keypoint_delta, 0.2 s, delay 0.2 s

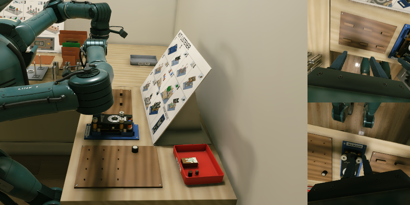R -154 520 920, 0 100 0, -49 0 87, 21. L -168 453 1123, 0 100 0, 8 0 -100, 68. Base. Camera 584, 3 46 89, 100 -7 0

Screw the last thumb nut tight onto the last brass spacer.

R500500499520500535479500469 L500500500 B500500500
